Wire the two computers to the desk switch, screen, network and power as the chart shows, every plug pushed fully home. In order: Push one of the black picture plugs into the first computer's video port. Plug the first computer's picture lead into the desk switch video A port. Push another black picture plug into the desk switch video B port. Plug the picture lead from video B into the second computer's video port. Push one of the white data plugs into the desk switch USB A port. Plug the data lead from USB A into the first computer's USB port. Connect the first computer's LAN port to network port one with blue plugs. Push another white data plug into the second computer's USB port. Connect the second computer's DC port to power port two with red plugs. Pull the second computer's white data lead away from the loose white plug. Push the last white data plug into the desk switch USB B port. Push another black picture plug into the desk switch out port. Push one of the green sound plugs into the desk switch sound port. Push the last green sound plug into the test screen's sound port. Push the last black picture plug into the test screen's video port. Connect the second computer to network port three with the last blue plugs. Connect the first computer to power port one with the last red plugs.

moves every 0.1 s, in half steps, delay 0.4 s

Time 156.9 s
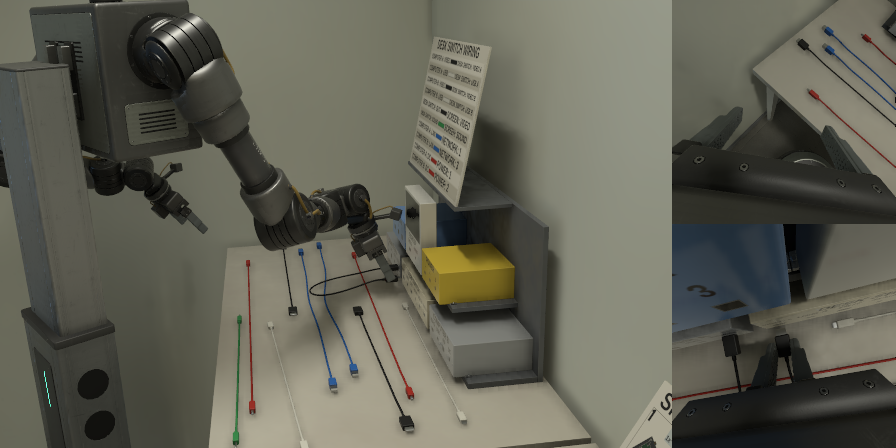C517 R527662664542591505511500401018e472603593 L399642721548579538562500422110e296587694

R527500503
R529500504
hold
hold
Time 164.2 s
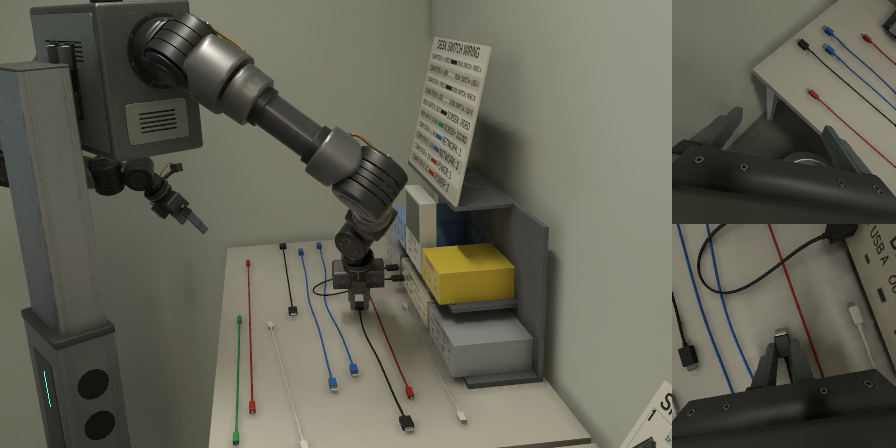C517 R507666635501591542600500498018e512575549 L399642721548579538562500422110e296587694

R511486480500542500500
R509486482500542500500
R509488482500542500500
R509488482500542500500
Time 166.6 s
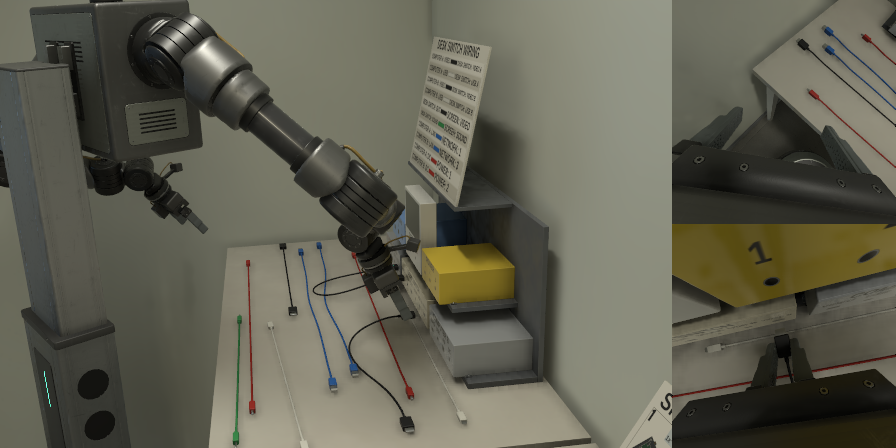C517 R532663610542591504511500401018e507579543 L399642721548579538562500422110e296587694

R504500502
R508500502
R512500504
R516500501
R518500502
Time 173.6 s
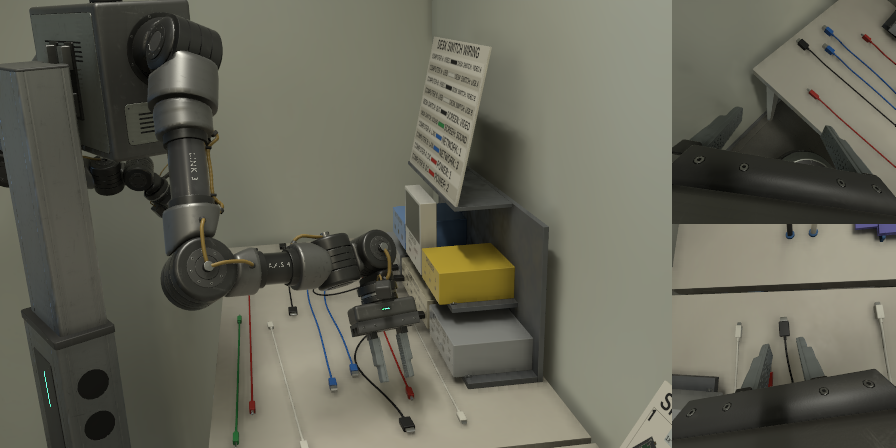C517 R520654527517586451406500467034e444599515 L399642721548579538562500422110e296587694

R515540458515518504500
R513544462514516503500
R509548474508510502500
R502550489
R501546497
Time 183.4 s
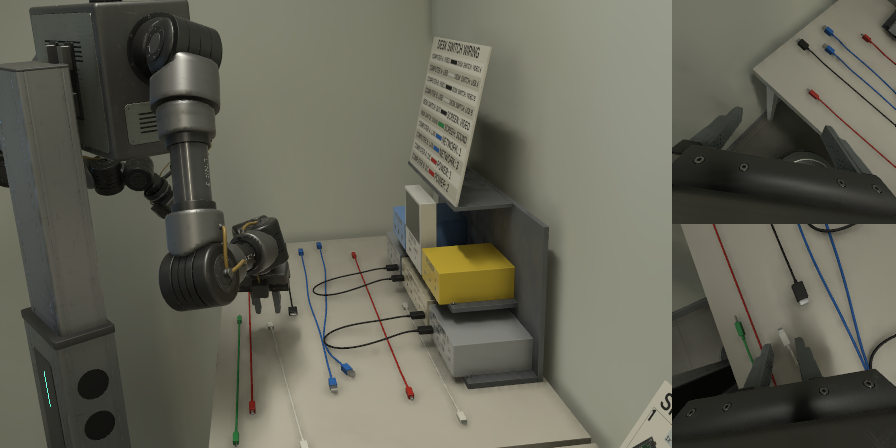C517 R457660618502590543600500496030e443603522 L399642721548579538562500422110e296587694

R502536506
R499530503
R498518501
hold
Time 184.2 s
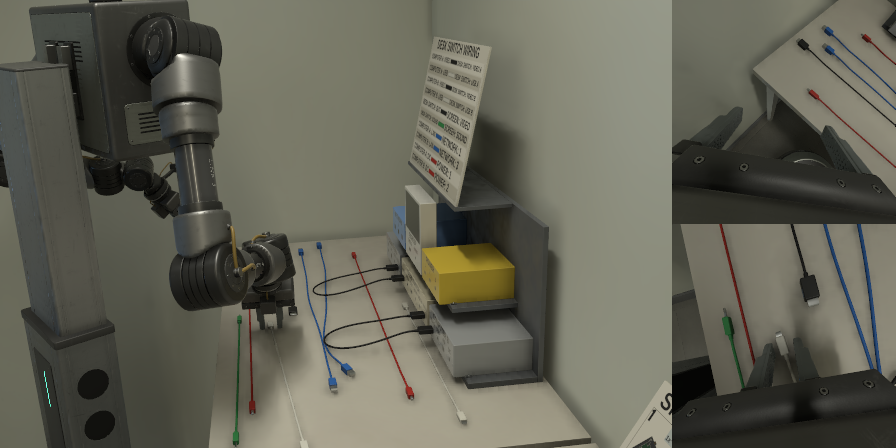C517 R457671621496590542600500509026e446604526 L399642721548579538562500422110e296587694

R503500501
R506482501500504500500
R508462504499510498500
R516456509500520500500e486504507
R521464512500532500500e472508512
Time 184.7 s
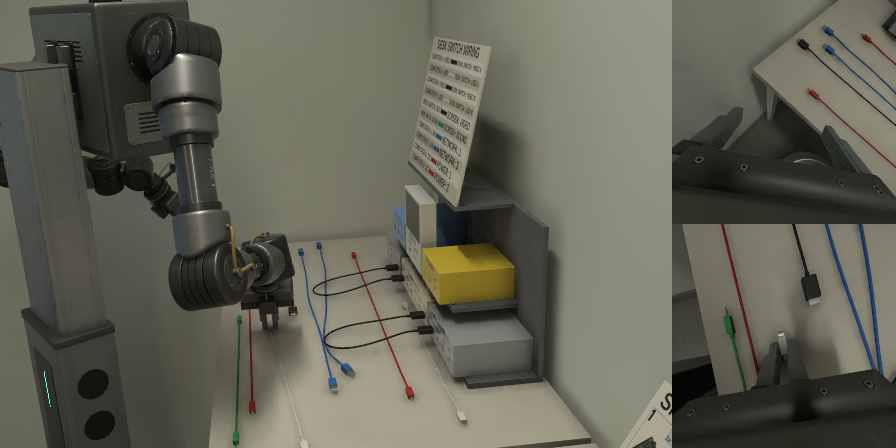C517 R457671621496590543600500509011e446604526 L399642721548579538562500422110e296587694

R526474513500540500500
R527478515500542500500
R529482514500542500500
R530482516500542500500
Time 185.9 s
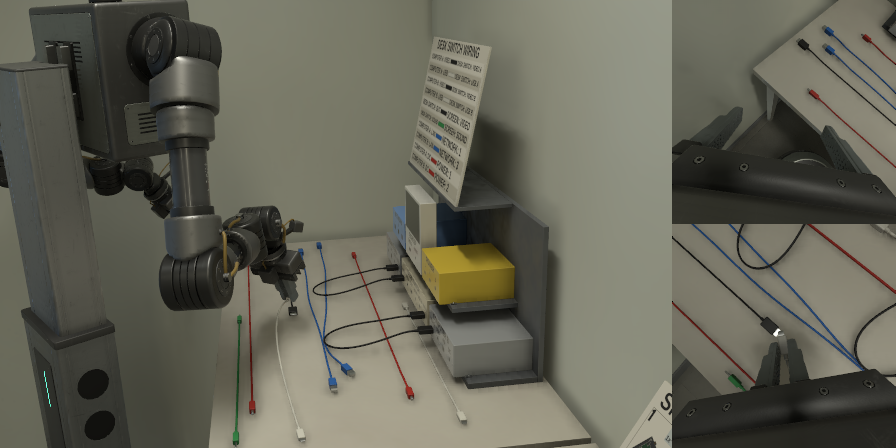C517 R469657628522590537586500448012e442607532 L399642721548579538562500422110e296587694

R570498539500542500500
R576498540499542498500
R582498541500542500500
R583500543501542502500
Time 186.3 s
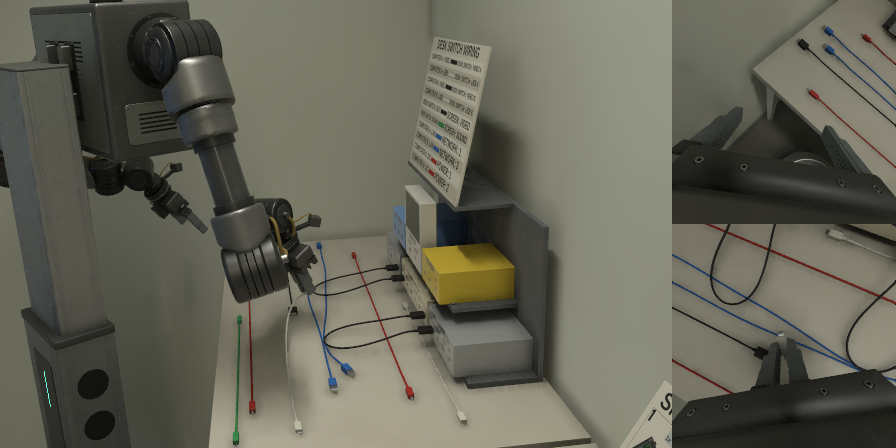C517 R481655633531590529568500426011e464607543 L399642721548579538562500422110e296587694

R588500544500542500500
R588502544500540500500
R589508541499534498500
R583516535500526500500
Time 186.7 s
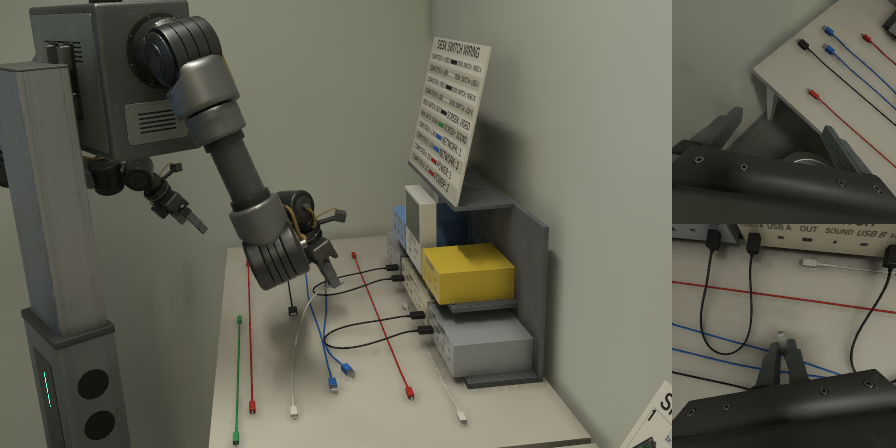C517 R495655641538591519544500410011e470607558 L399642721548579538562500422110e296587694

R572526523502514499500
R560532512502506499500
R548530503
R540520502
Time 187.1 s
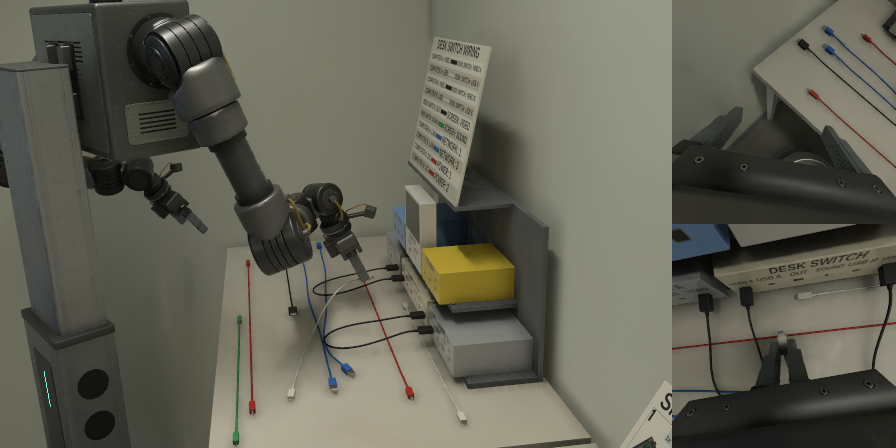C517 R513656649541591508518500402011e471607576 L399642721548579538562500422110e296587694

R526510502
hold
hold
hold
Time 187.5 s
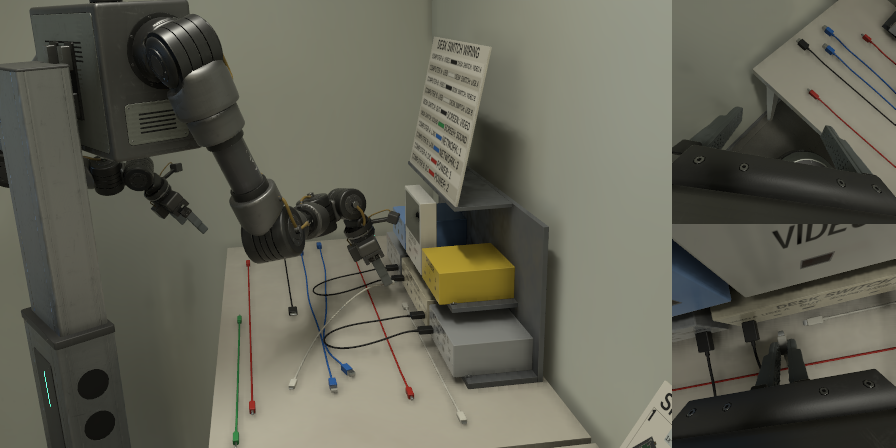C517 R525662653542591505511500401011e466607586 L399642721548579538562500422110e296587694

hold
R504500499
R509500499
R513500501
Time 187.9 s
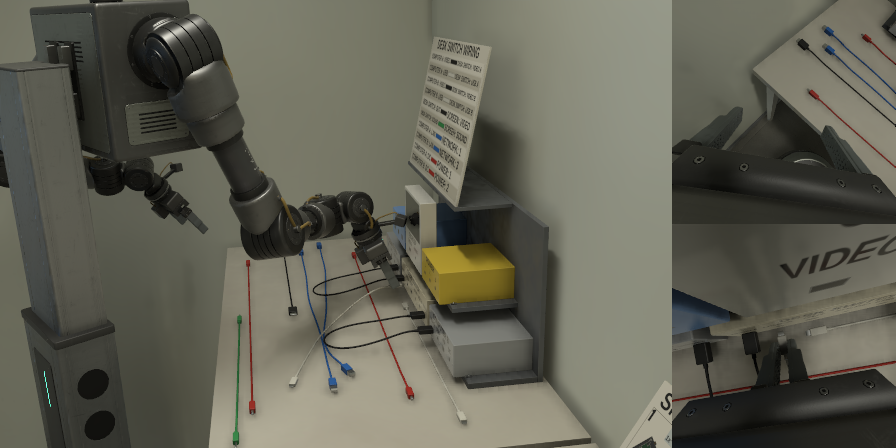C517 R528663654542591505512500401011e466606588 L399642721548579538562500422110e296587694

R516500501
R517500503
R518498502
R523498501
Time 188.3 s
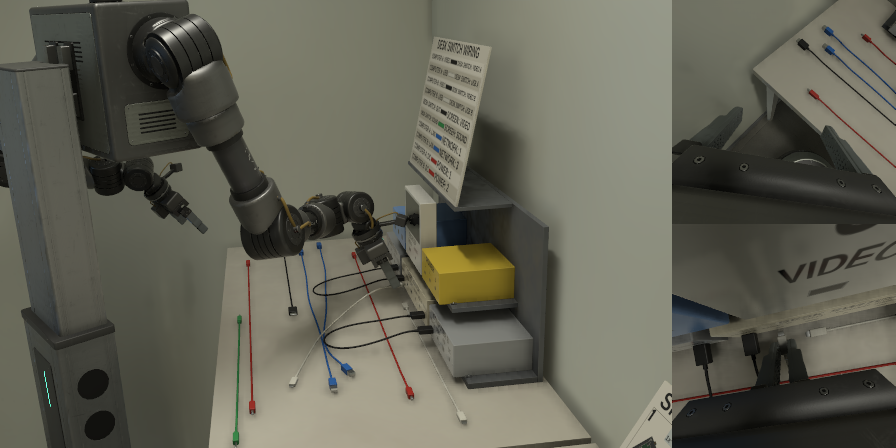C517 R529663653542591505512500401011e466606588 L399642721548579538562500422110e296587694

R526498502
R526498502
hold
R513500501
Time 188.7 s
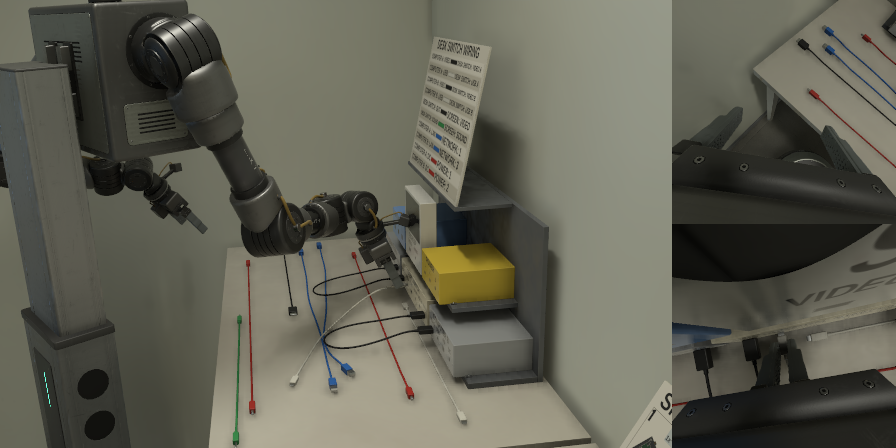C517 R531663654541591505512500401011e467606589 L399642721548579538562500422110e296587694

R507500500
R504500499
hold
hold
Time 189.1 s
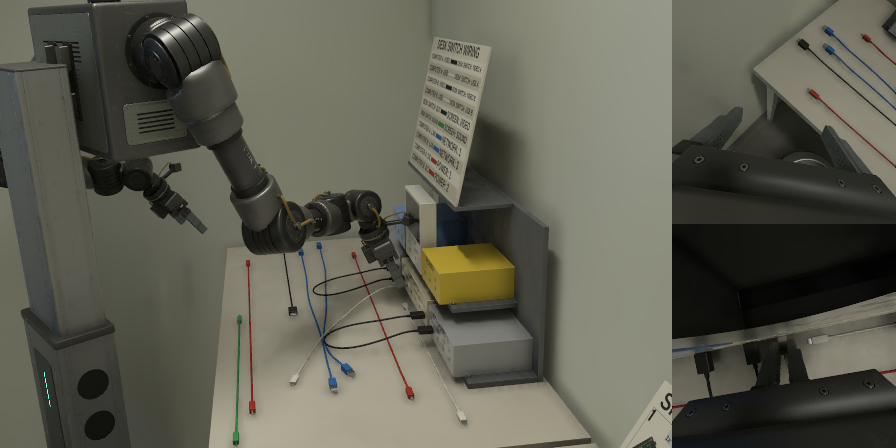C517 R532663654540592505512500401011e467605590 L399642721548579538562500422110e296587694

hold
R504498499499500498512 L524502493498508501460
L549504483496518505460
R503498501 L572506477494526509460
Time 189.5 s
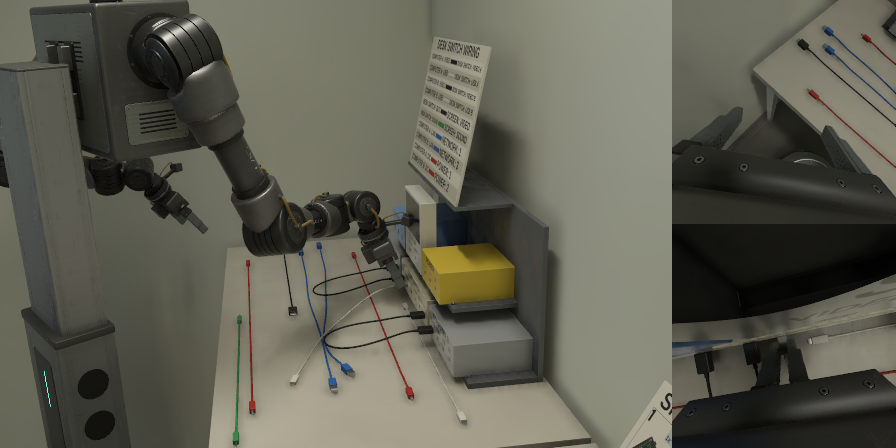C517 R532663654541591505512500401011e467605589 L399642721548579538562500422110e296587694

L580510472494528512500
R497502499 L586512470494532512500
R494498499 L589512468494534512500
R481486496 L591510466494536512460
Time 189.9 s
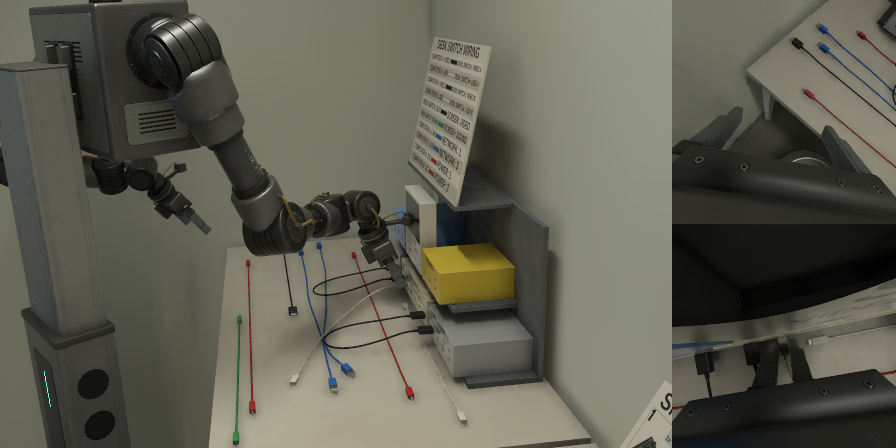C517 R532663654542591505512500401023e467605590 L403642719550580535558500419110e299588698

R465472495 L591510466495534513460
R451460492 L589510468495534513460
R442456494502496499500 L588510469496532515470
R444462493502486496500 L580510472496530512500
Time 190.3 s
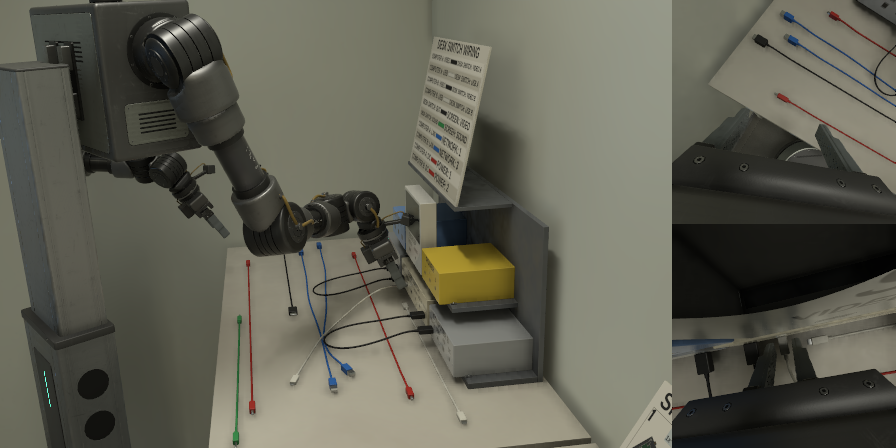C517 R532663654542591505512500401023e467605589 L420644714549584522540500409086e318591715

R446470491502474492500 L571506476498526511500
R457480491500466490500 L542504483500518507500
R464488493502462489500 L517500493499508503500
R469492494503460491500
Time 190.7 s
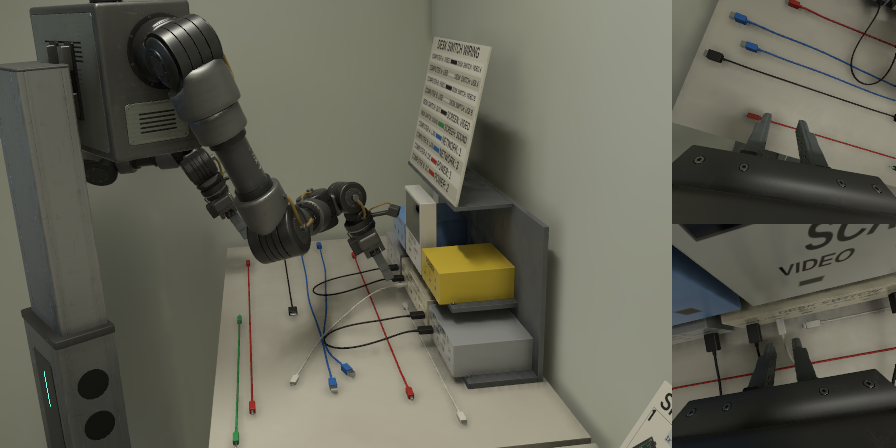C517 R523656653542590506513500401023e470606583 L437646708546588509519500402028e345595722

R469494494505462489500
R471494493506462491500 L499500498
R473496492506462491500
R474494494506462491500
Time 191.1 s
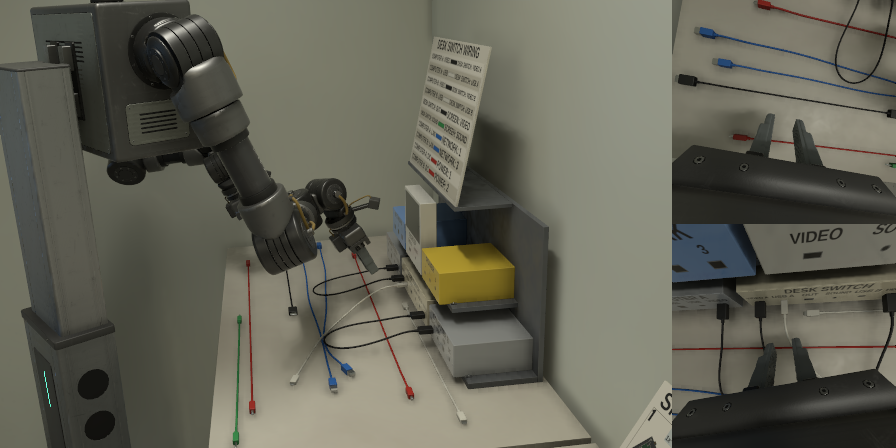C517 R514651651546588516533500406023e472607572 L447647705542591503506500400027e359595723

R472492495508462490500
R471492493509462492500
R471494493509464492500
R473494492510464493500
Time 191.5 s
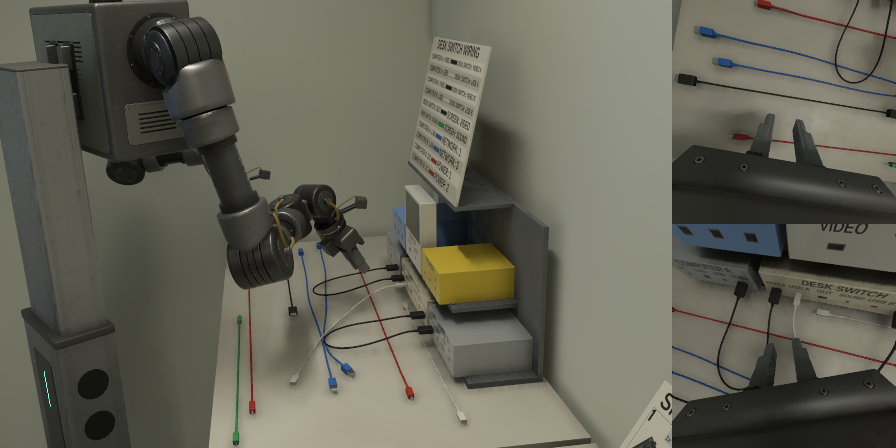C517 R509650650545584531557500418023e461610561 L447647705542591503506500400027e359595723

R473494492510462493500
R473494492510462493500
R472494495511460495500
R472494495511462495500
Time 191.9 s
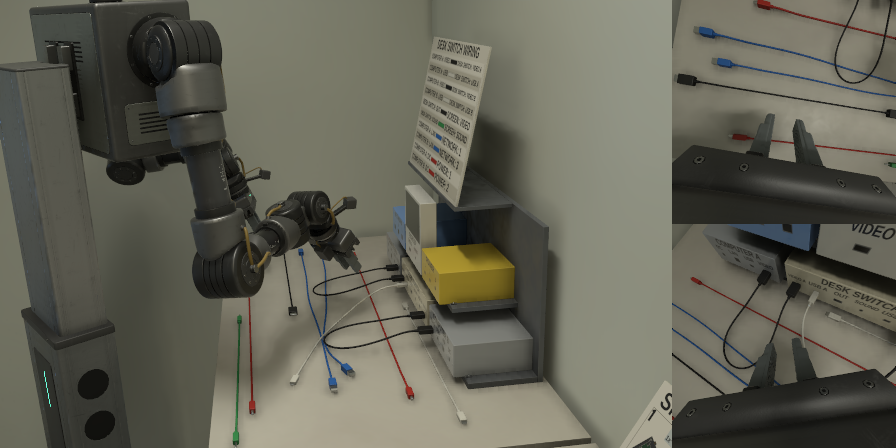C517 R503649649540579546576500434023e448612554 L447647705542591503506500400027e359595722

R474494494511464498500
R481498496506476498500
hold
R498500501
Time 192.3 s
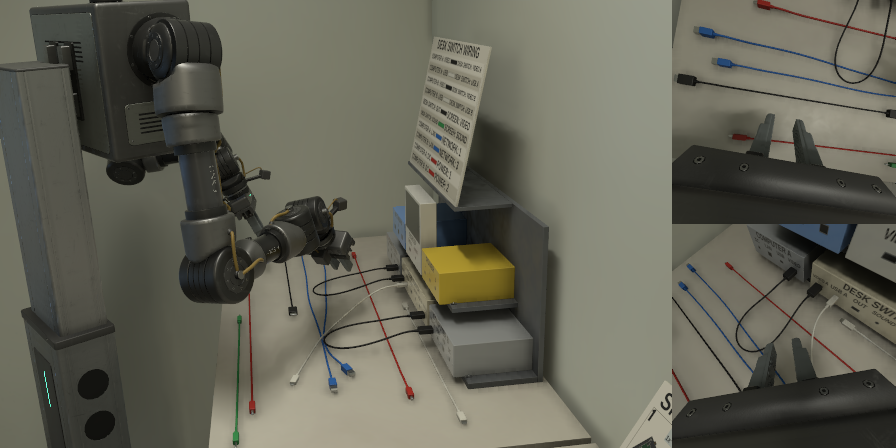C517 R498648647530574560590499456023e446611546 L447647705542591503506500400027e359595722

hold
hold
hold
hold
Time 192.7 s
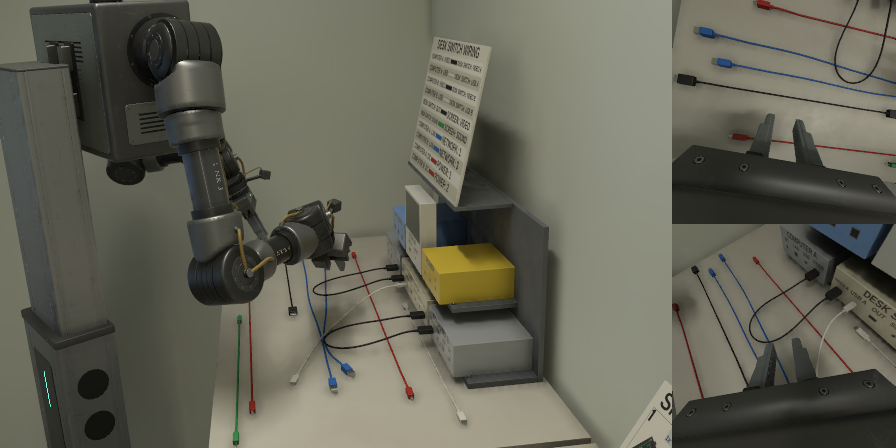C517 R494647646520571568596500472023e450610541 L447647705542591503506500400027e359595722

R503500501
hold
hold
hold
hold
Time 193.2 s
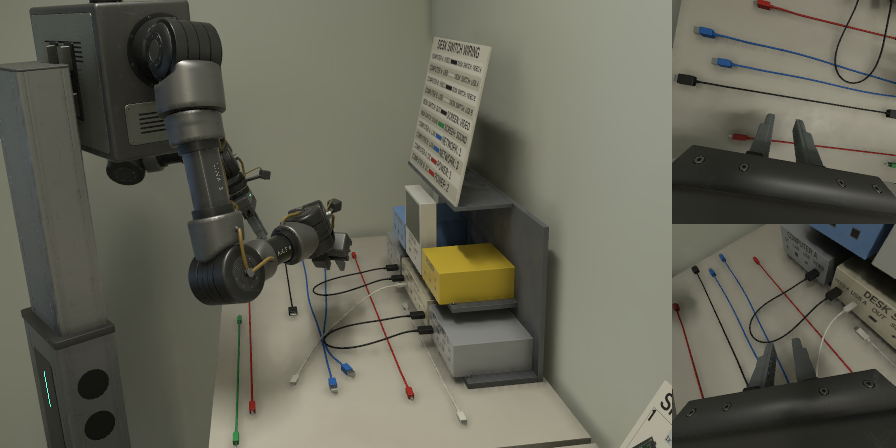C517 R494647646520571568596500472023e450610541 L447647705542591503506500400027e359595722

B500500494
B499500484
B497500471
R501500497 B496500459
L501498497 B496500447
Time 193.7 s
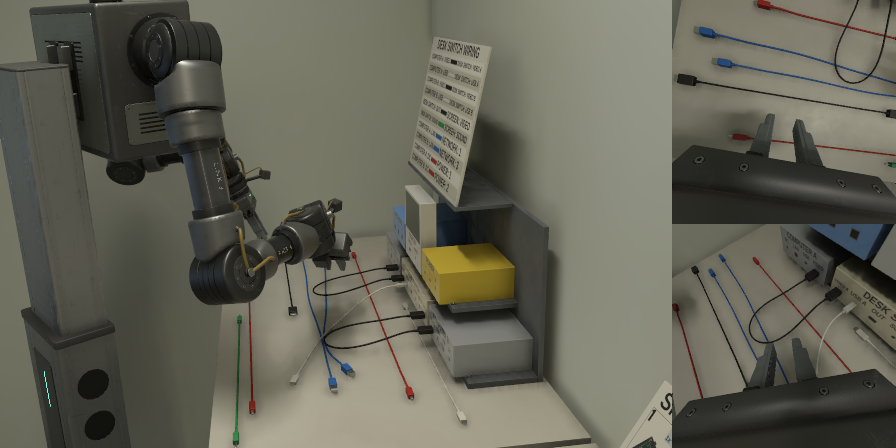C517 R494647646520571568596500472023e451610542 L447647705542591503506500400027e359595722

B495500438
L503500498 B494500432
R501498497 B494500425
R499498498 B494500419
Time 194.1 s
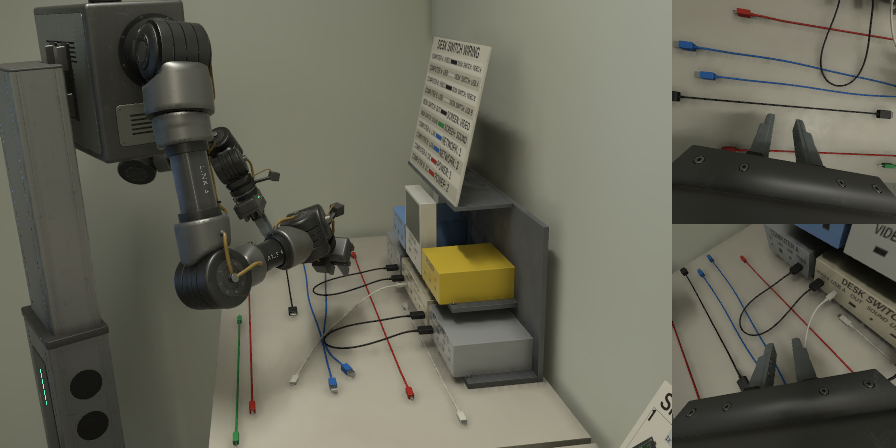C517 R497647635526571565593500463023e445610536 L455647698542591499497500400027e367595723

B493501417
B493501417
B493501418
B494501421
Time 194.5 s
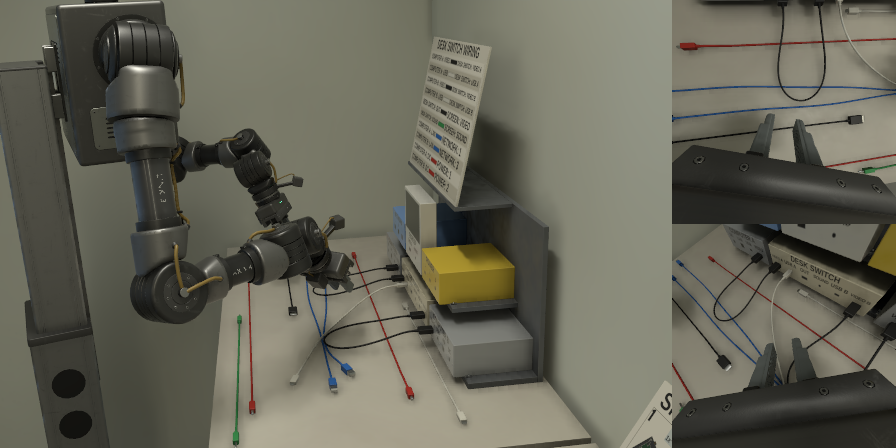C517 R499647611539571559584500445023e429609524 L470647680541591490478500403027e388595723

B494500426
B495500432
B495500442
B496500451
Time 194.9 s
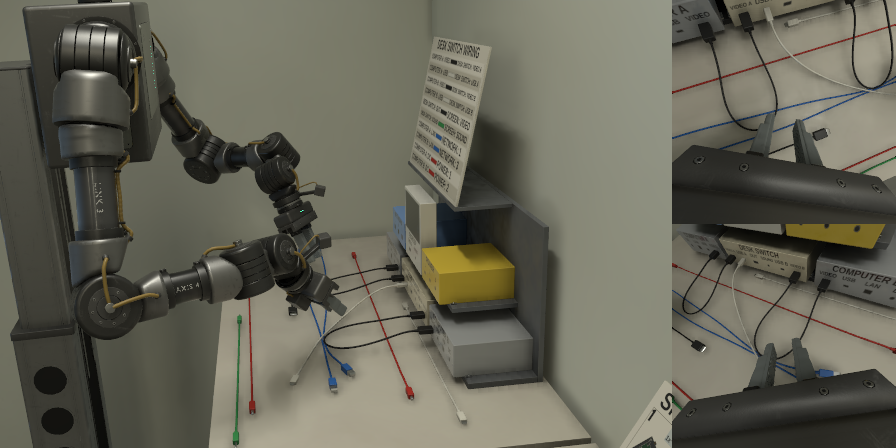C517 R494647582551571549569500428023e407609514 L483647656538591481456500410027e413595717

B497500462
L499500503 B498500474
R502500503 B498500486
L501500504
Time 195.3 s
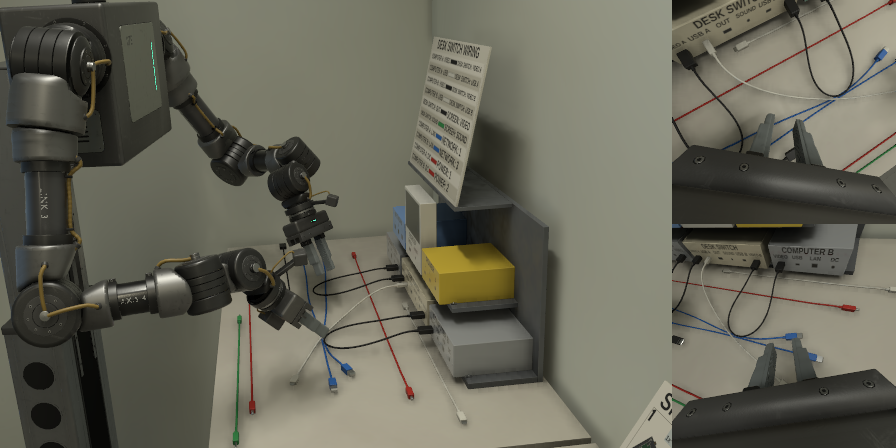C517 R486647561559571538554500416023e387609510 L489647636534591475440500420027e432595708

hold
hold
hold
R500500500
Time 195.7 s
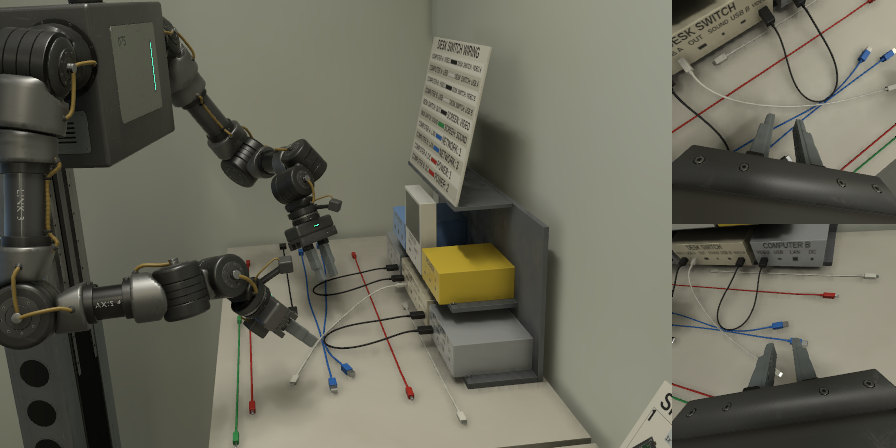C517 R483647554562571534549500413023e378609509 L490647628532591473435500424027e440595703

hold
hold
R503498473497494507500 L494504477500510500500
R506498445492490513500 L488510450500520500500
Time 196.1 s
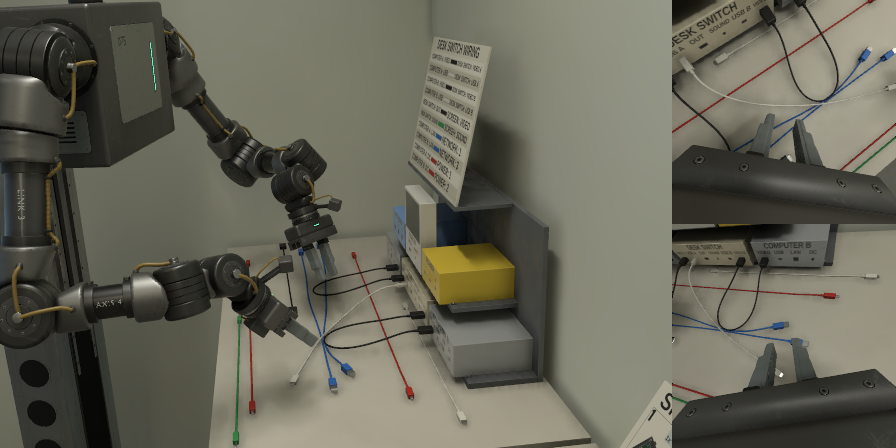C517 R483647554562571534549500413023e378609510 L490647629532591472435500424027e440595703

R511498414488486521500 L483514426500530500500
R511500400485484525500 L480516414500534500500
R513496392484482526500 L478516408500538500500
R511496396484482526500e593436409 L476516405500538500500
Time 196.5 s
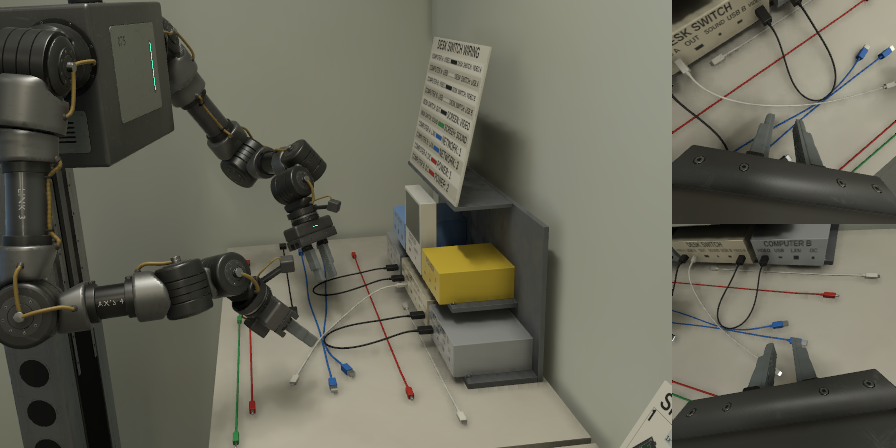C517 R483646552559573535551500414023e380609508 L489647627531591471432500427027e440595702

R509494404483482524500e585426412 L475514403500540500500
R507496418485484520500e570426422 L475512403500540500500
R504498449490490514500e542450452 L476512402500540500500
R501500477 L475512403500540500500
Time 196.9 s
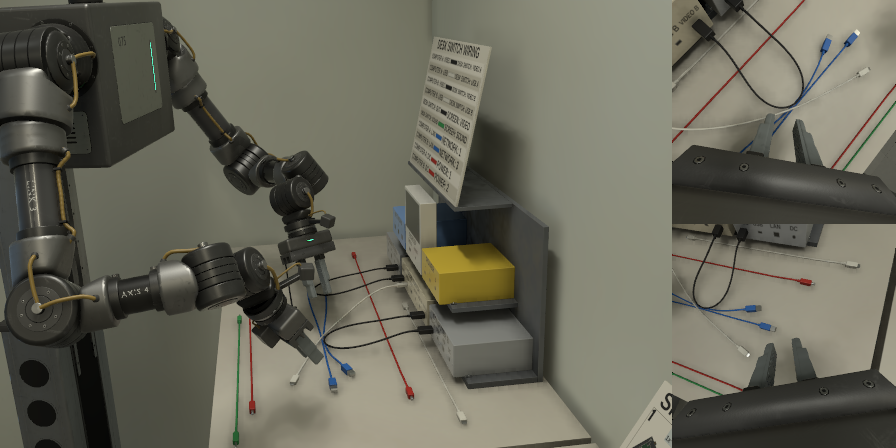C517 R485646533544584532560500420023e396602491 L486651610523591465417500445027e443598693

L476512405500538500500
L475516408498538501500
L478520411497536499500
L480522422500534500500
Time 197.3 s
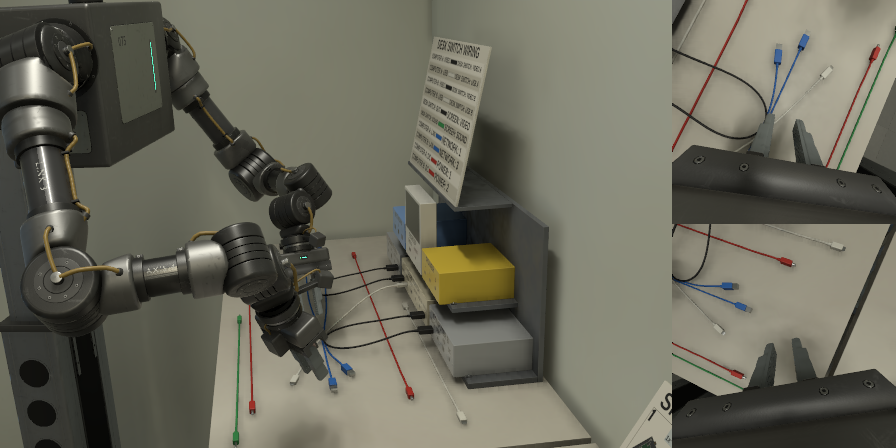C517 R487646519531591528567500425023e409589477 L481653590513591460405500469027e448598678

L481522430500530500500
L486518444500524500500
L490512468499514498500
L496502488499506498500
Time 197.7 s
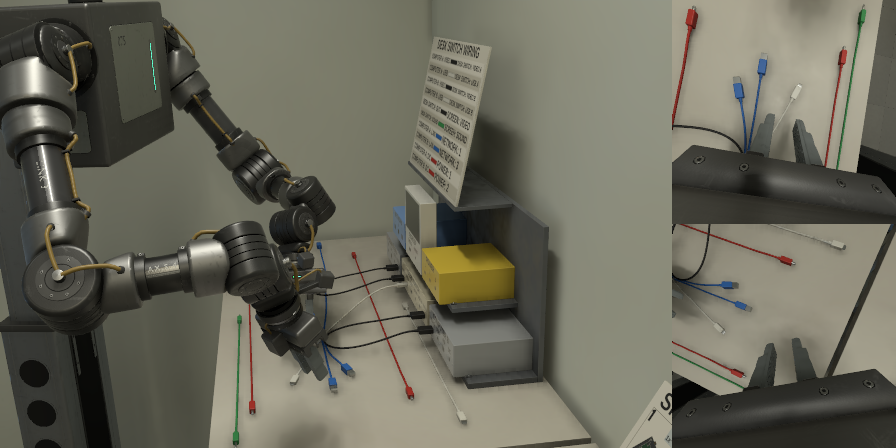C517 R487645519531591528567500425023e410588477 L477657572502591458400500495027e453596662

hold
hold
hold
hold
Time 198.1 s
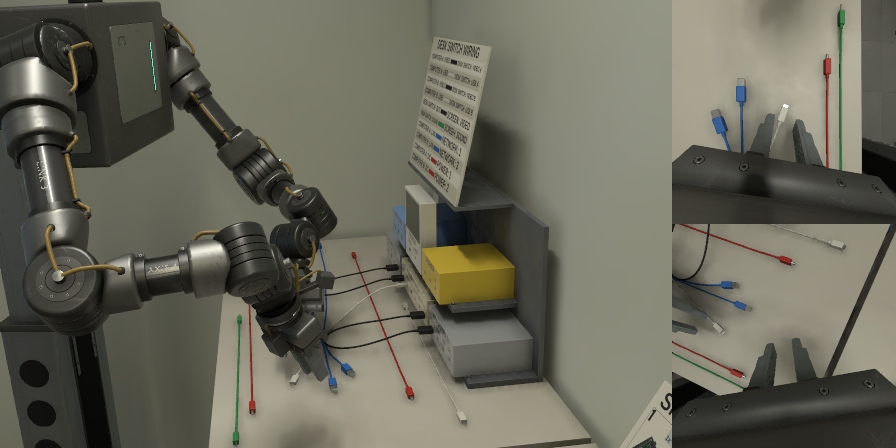C517 R487646519531591528567500425023e410588477 L474660563496591458400500509027e455593651

L501516494
L500532490500502500500
L499540488
L500536490500502500500
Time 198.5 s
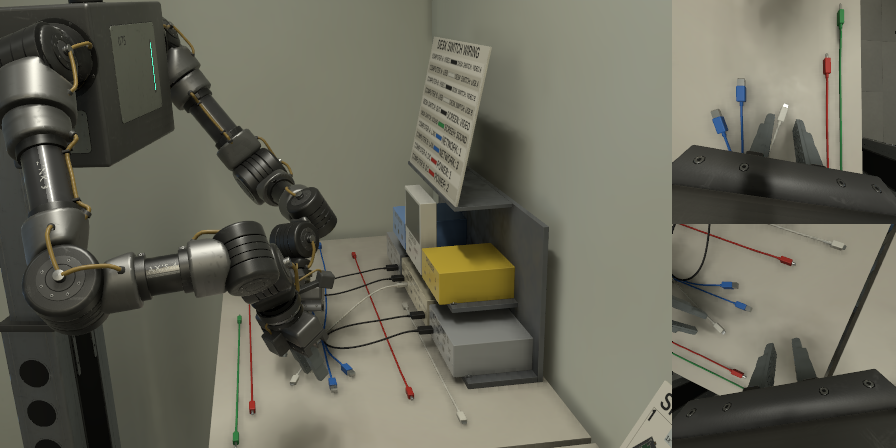C517 R487645519531591528567500425023e410588477 L474660563496591458400500509027e455593651

L499534496
L500528500
L499518503
hold
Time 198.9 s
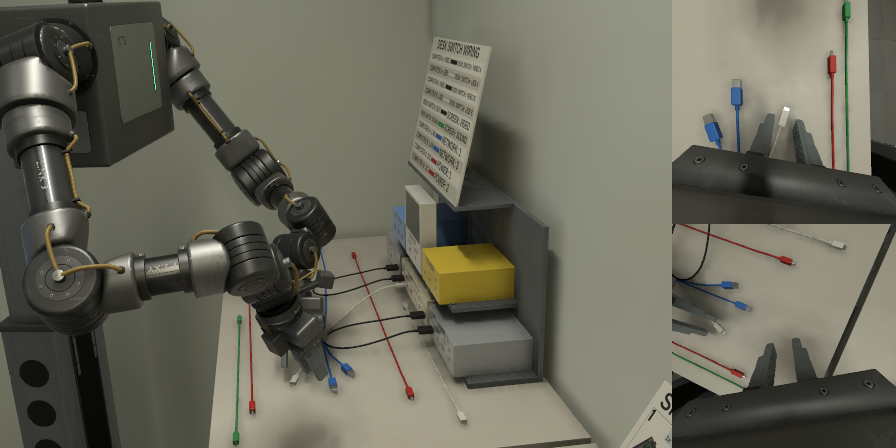C517 R487646519531591528567500425023e410588477 L474666561496591458401500510027e454593648

hold
L500502500500500500473
hold
hold
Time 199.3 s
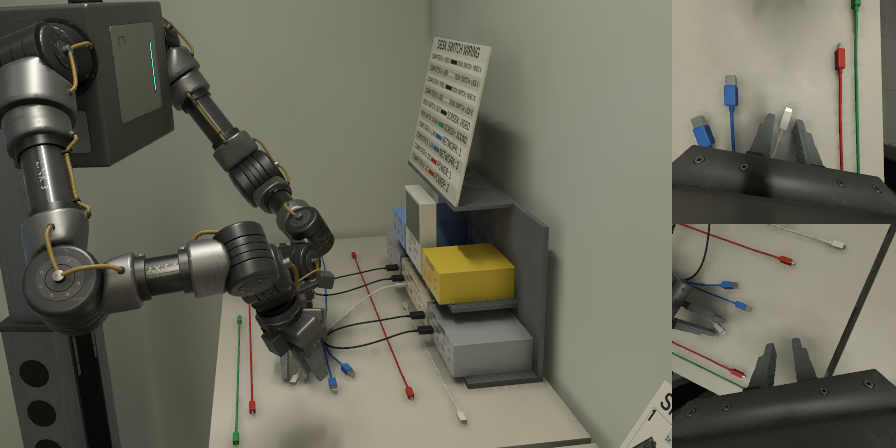C517 R487645519531591528567500425023e410588477 L474670561496591458401500510027e453593646

hold
L500498500
L501482504500498500500
L505462514500494500500
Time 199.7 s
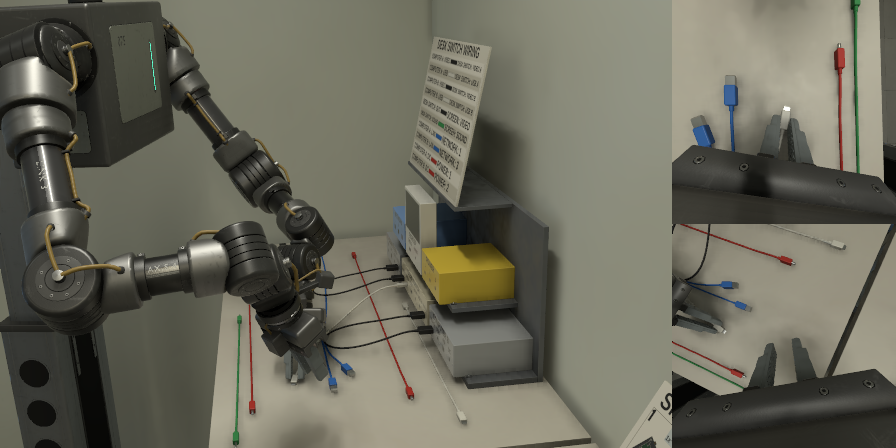C517 R487645519531591528567500425023e410588477 L474670561496590458401500510011e453593647

L511456536500486500500
L516462559500478500500
L520470578500470500500
L525472585500466500500
L527474593501462502500
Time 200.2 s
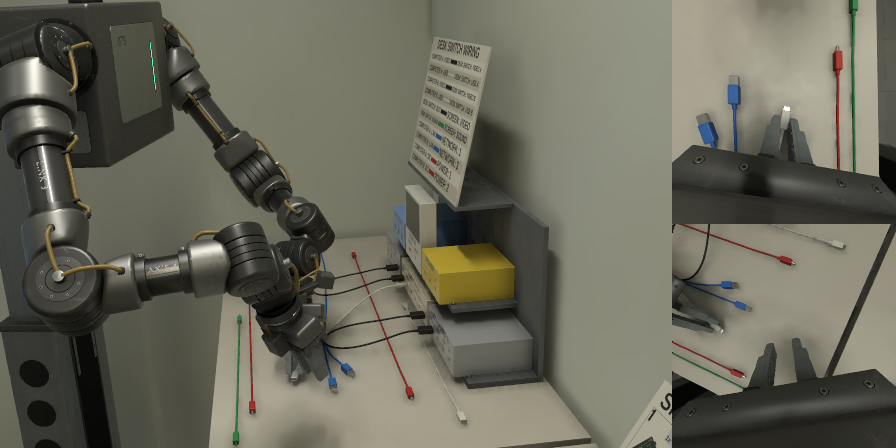C517 R487646519531591528567500425023e410588477 L475667562496591458400500509011e453594649

L528474597500460500500
L529478602500460500500
L532482607500458500500
L534490610500458500500e477498586
